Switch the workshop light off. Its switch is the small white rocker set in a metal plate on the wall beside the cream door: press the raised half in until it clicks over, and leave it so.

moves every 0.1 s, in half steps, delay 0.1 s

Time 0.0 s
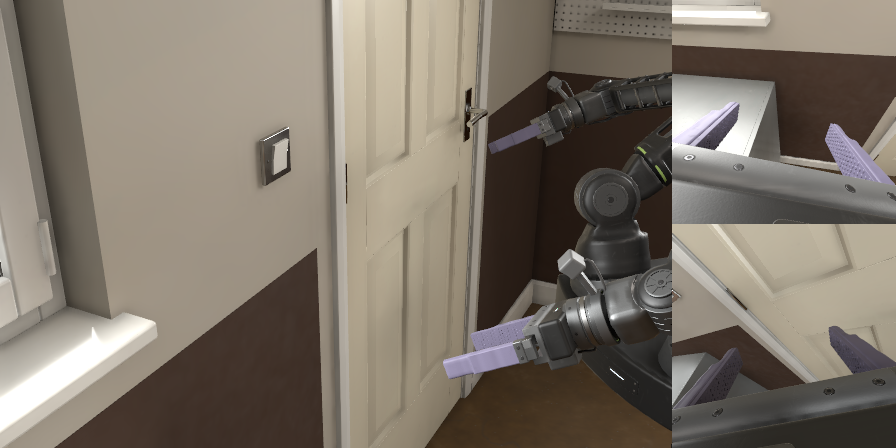C523 R587646693408538490505537593110e688598628 L541646484416545529543522588110e660570500

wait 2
Le493498508
hold
Le487496514
Le485494518
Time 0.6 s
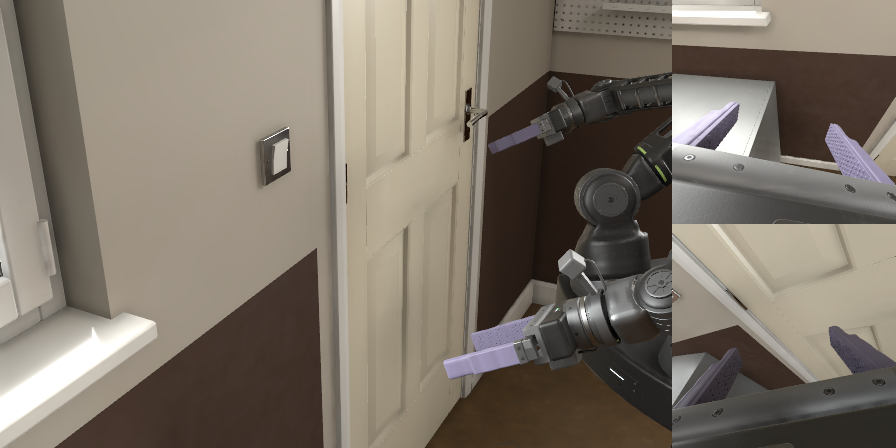C523 R587646693408538490505537593110e688598628 L541646484416545529542522588110e660569501

Le485496518
L498498504500500500460e487496517
L490494515502500499460e493496516
L482488536503500501460
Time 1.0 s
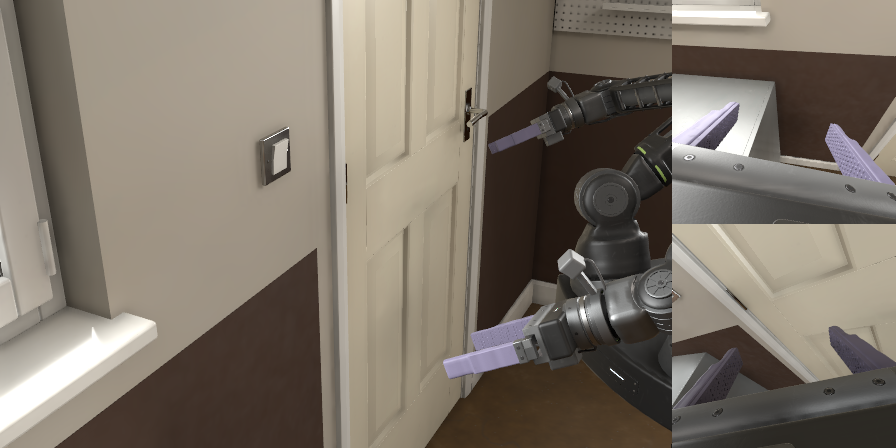C523 R587646693408538490505537593110e688598628 L541646485416545529542522588110e656568505

L471480561504498500500
L463474579504498500460
L461472588505498501460
L463470588507496500460e506498527
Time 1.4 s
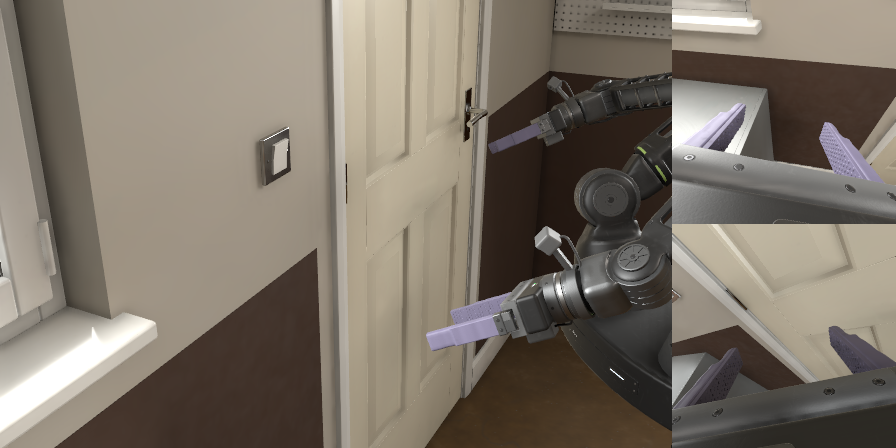C523 R587646693408538490505537593110e688598628 L535642497416545530542520589090e657568509

L465470587504496500460e504498523
L463468588504498500460e501500509
L463468588505500501460e498500497
L464470586505498501460e492502486
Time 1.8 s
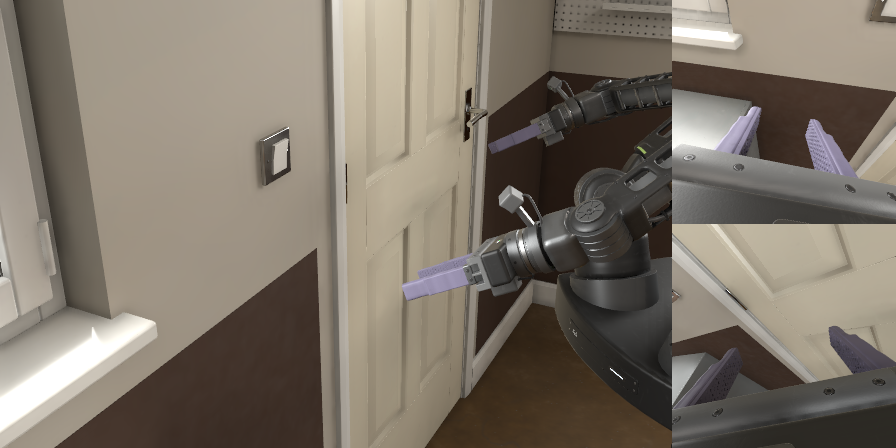C523 R587646693408538490505537593110e688598628 L527635518415544530540516590054e658567513

R499498498 L464470586505498501460e485500486
L464468586507498500464e475500493
L464468586e473498525
L462468587504498500500e473498562
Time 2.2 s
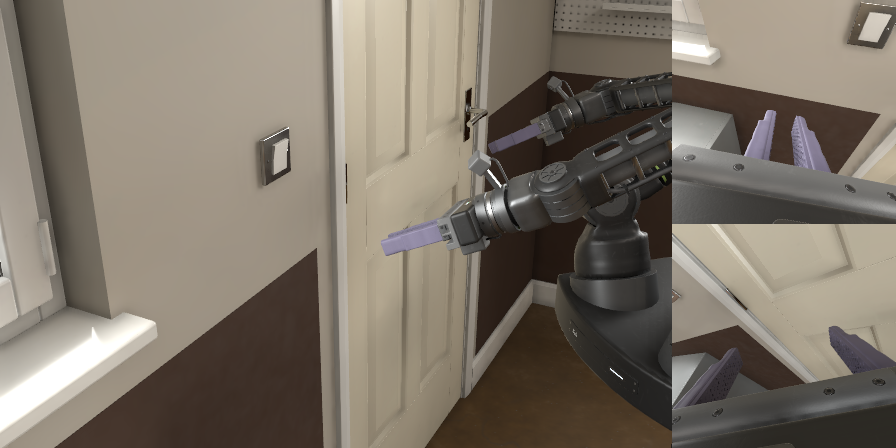C523 R587646693408538490505537593110e688598628 L519628537414542530538512592018e655567510

L462470589505498501500e472500576
L462470589505498501500e471504577
L460470586507498500500
L457470585
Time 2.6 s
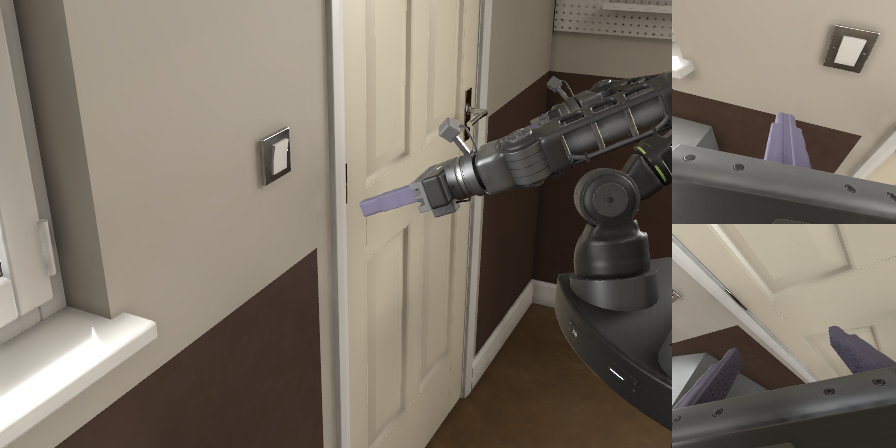C523 R587646693408538490505537593110e688598628 L510622557414541530536509593000e648568526

L454470584505498501500
L453472583507498500500
L448474578507498500500
L444476574505498501500
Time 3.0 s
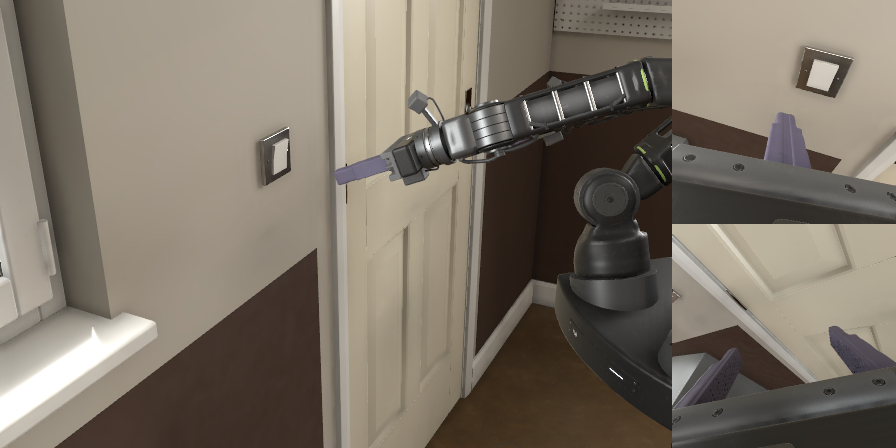C523 R587646693408538490505537593110e688598628 L500616577413540531535505594000e641573546

L444480563505498501500
L449484548505498501500
L461490529505498501500
L476494514
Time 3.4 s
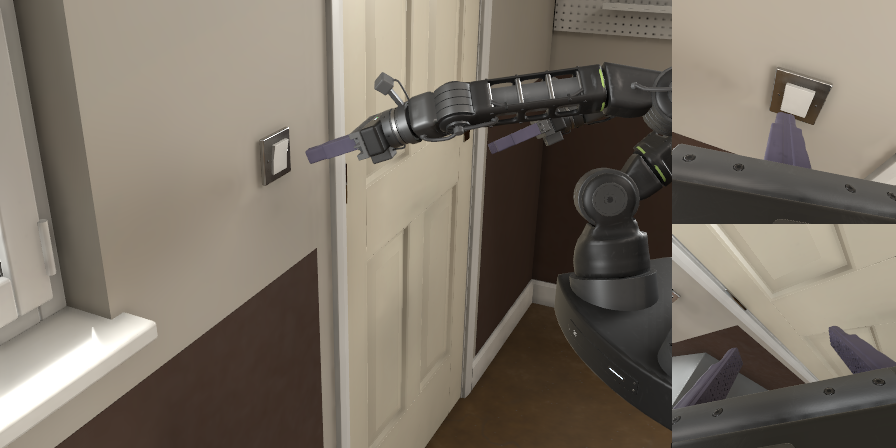C523 R587646694408538490505537593110e688598628 L487612591413539530534501594000e631584561

L490496503
hold
hold
hold
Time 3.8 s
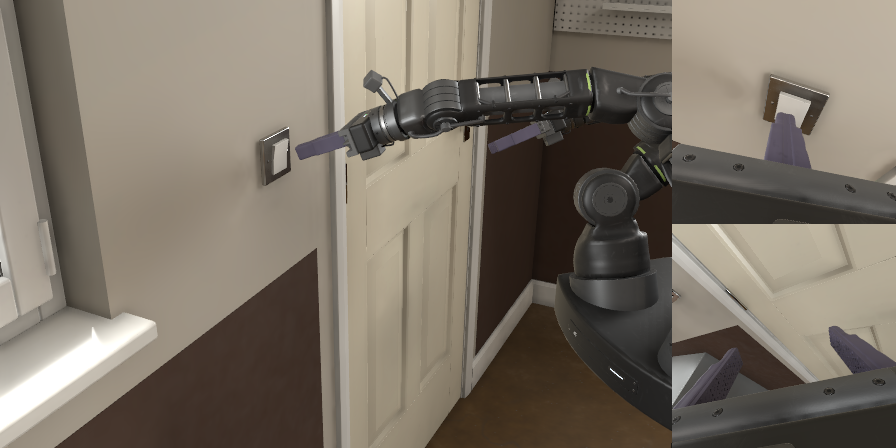C523 R587646693408538490505537593110e688598628 L484612594413538530533500594000e628587563

hold
hold
L500498496
L501498495
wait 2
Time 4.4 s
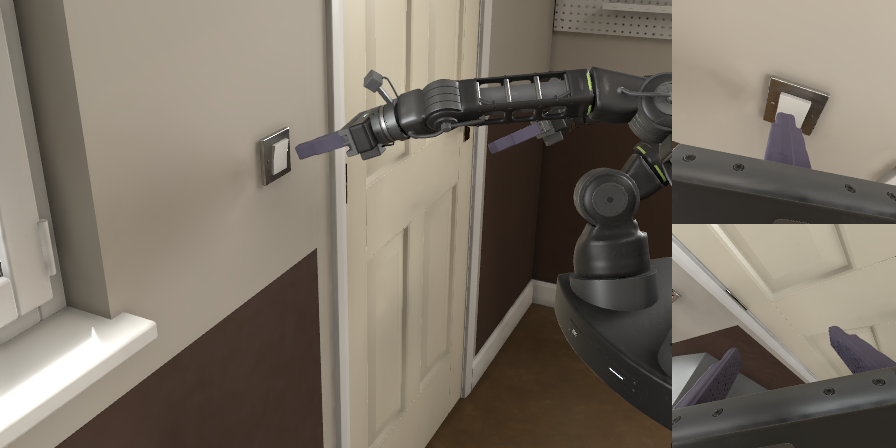C523 R587646693408538490505537593110e688598628 L484612593413538531533500594000e628586563

hold
L496500498
L493500500
L489500502
L488502500
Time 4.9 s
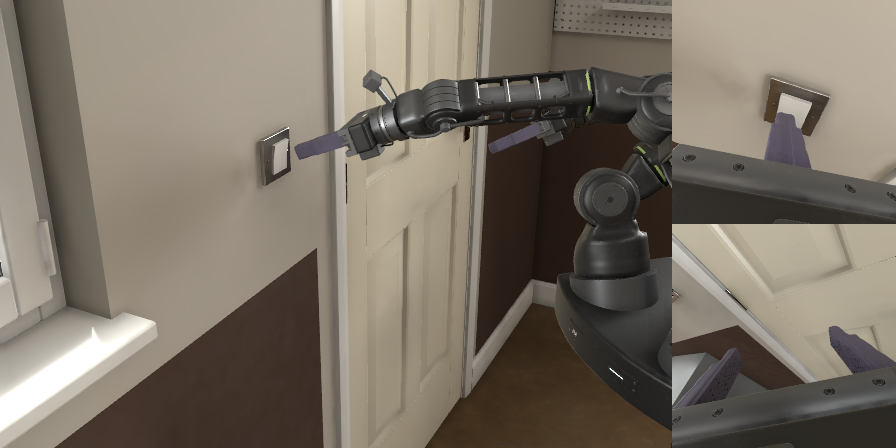C523 R587646693408538490505537593110e688598628 L484612594413538531533500594000e627587563

L490502499
L490500503
L490500503
L490498503
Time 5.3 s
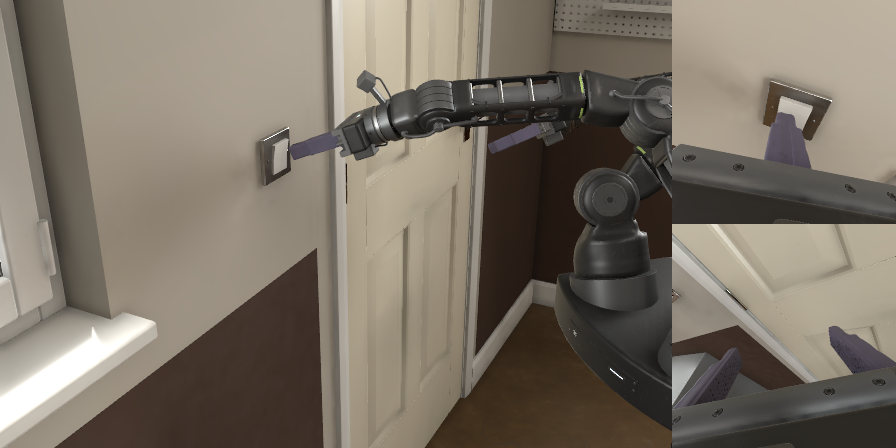C523 R587646693408538490505537593110e688598628 L481612594413538531533500594000e625589564

L492498502
L492500502
L490498503
L490500503
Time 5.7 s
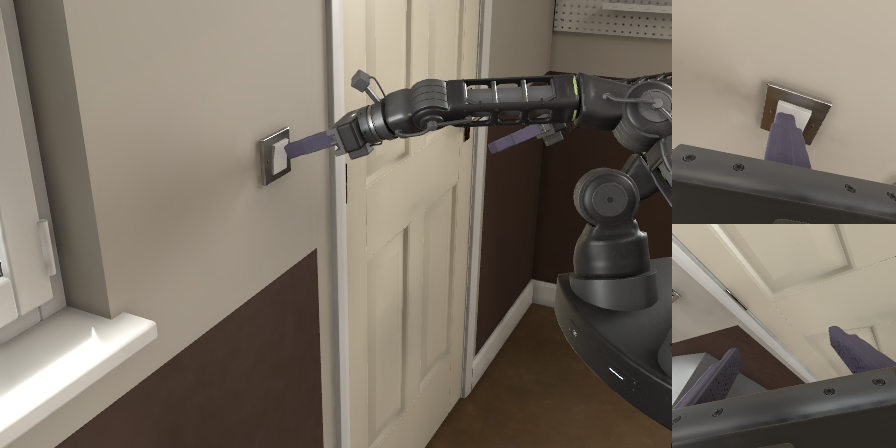C523 R587646693408538490505537593110e688598628 L479612596413538531533500594000e622590564

L490500503
L490498503
L492498502
L490498503
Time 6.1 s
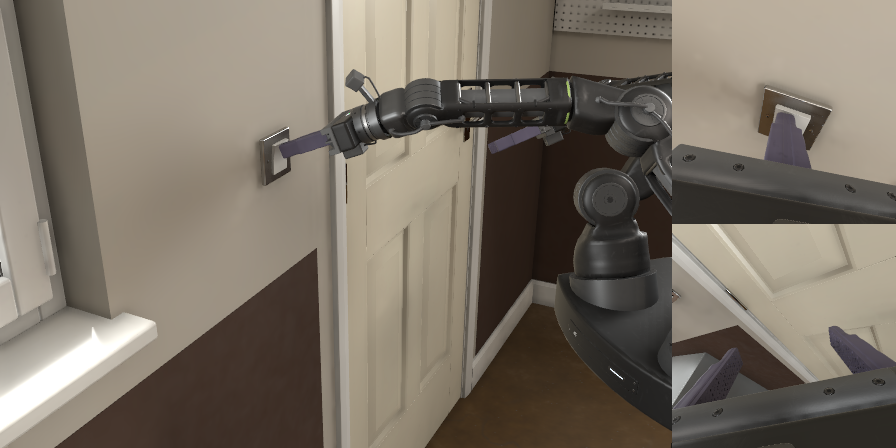C523 R587646693408538490505537593110e688598628 L477612597413538531533500594000e620592565

L489498504
L490500503
L489500504
L499500498500500500500
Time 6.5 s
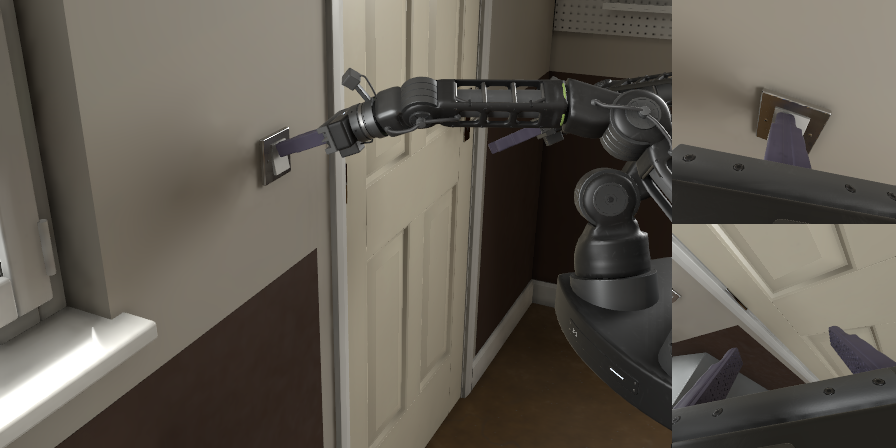C523 R587646693408537490505537593110e688598628 L475612598413538531533500594000e618594565

hold
hold
hold
hold
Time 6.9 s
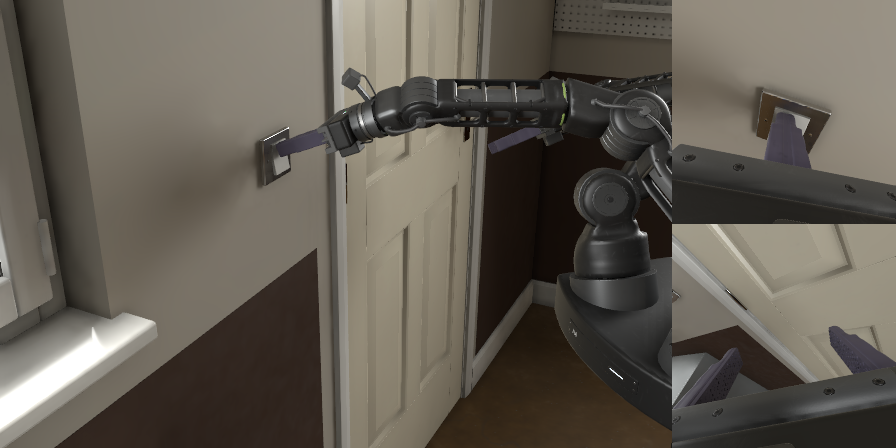C523 R587646693408538490505537593110e688598628 L476612598413538531533501594000e618594565

L497500499
hold
L506502494501500497500
L518504487498500492540
L542510476496500486540
L565516465493500481540
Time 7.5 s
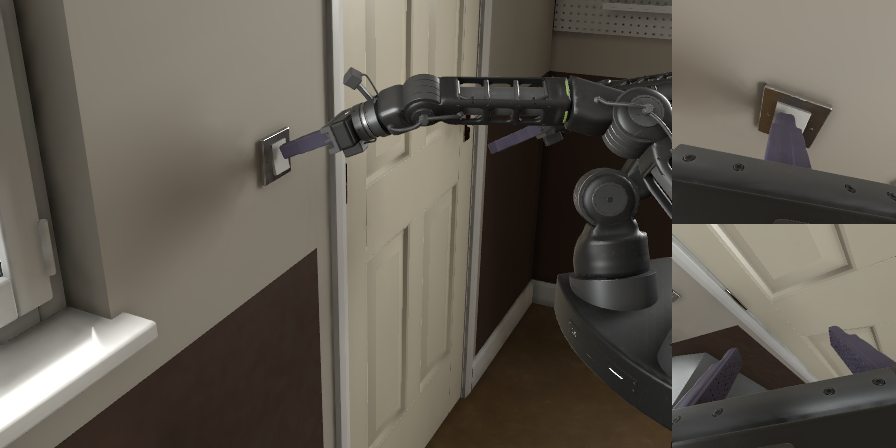C523 R587646694408538490505537593110e688598628 L478613596414542530533500594000e619593565

L579522461492500479540
L579526461492500479540
L577532462492500479540
L577534462492500479540
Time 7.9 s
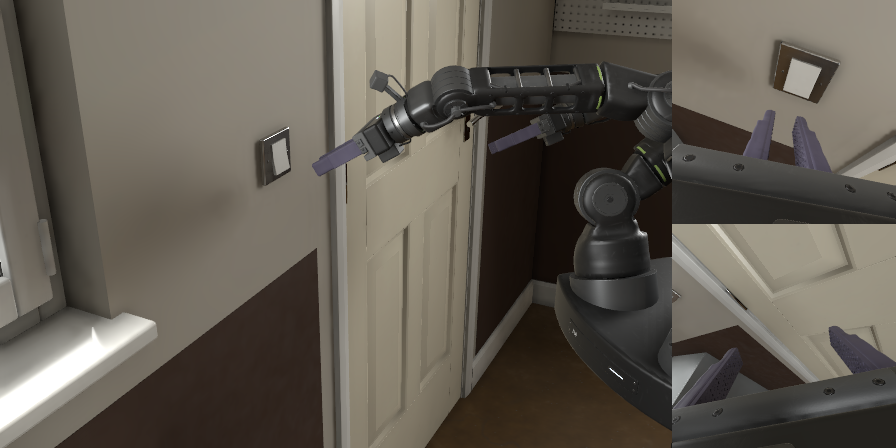C523 R587646693408538490505537593110e688598628 L495618588422556528534500594029e631586565

L573534467492500479540
L565532469491498477540
L549524476493498481540
L531516486495500487540
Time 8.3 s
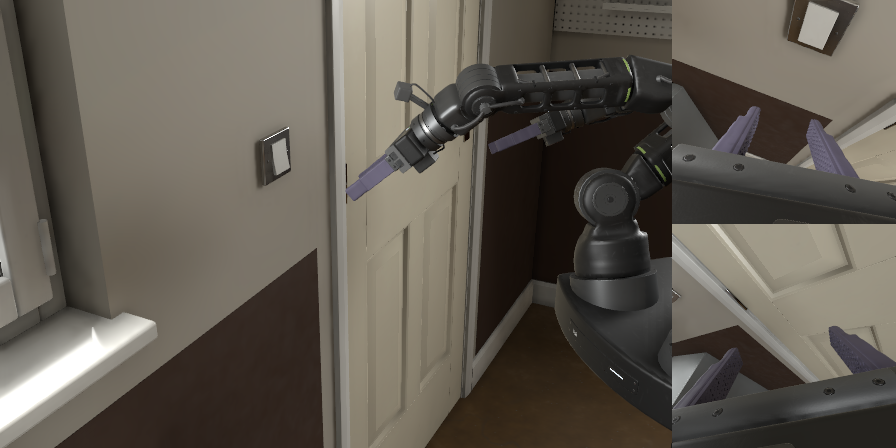C523 R587646693408538490505537593110e688598628 L510625582431568524533500594065e641583564

L516508491498500492540
hold
hold
hold
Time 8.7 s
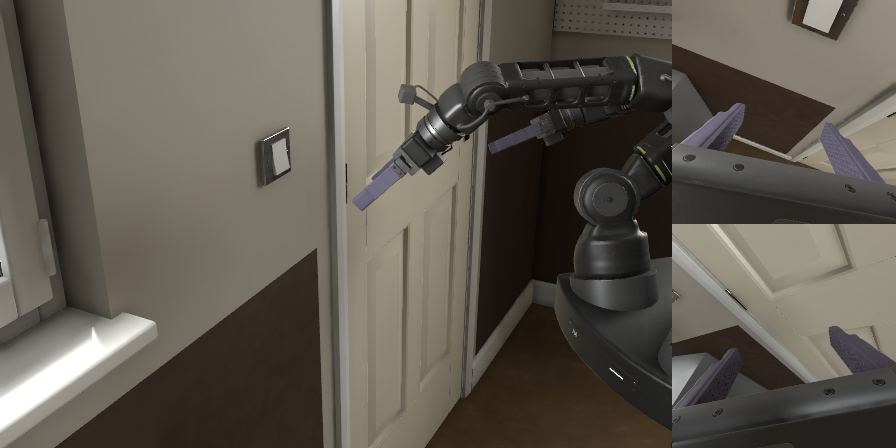C523 R587646693408538490505537593110e688598628 L513627580434572523533500594101e642583565

hold
hold
hold
hold
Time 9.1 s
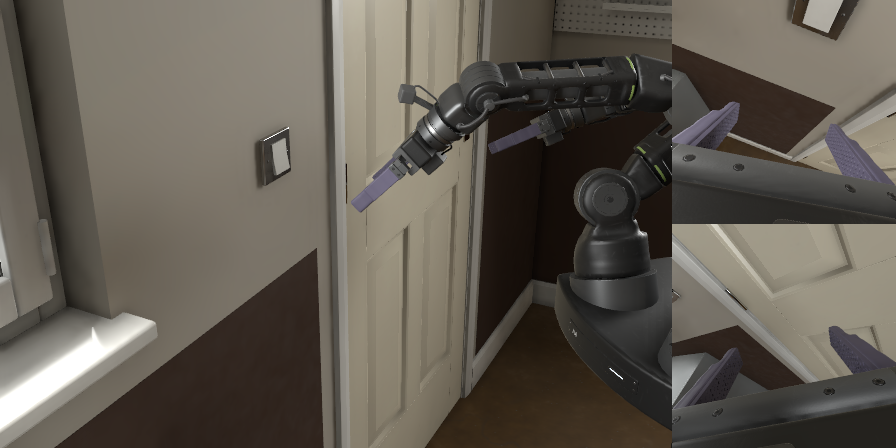C523 R587646693408538490505537593110e688598628 L513627580434572523533500594110e642583565

hold
hold
hold
hold
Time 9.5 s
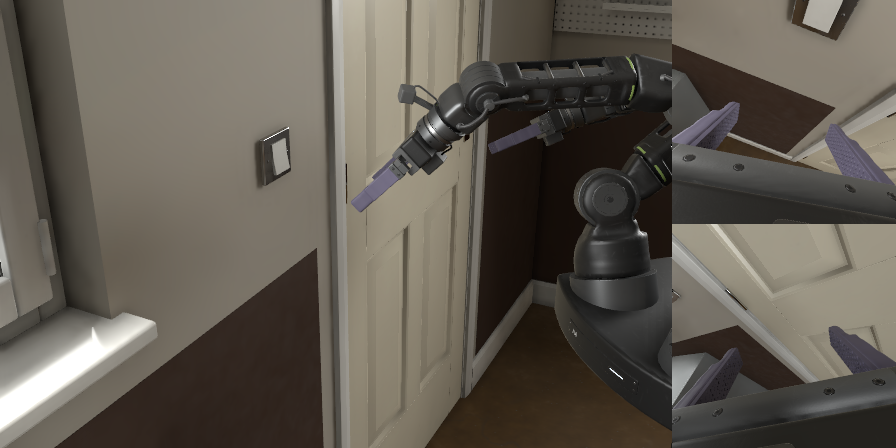C523 R587646693408538490505537593110e688598628 L513627580434572523533500594110e642583565

done
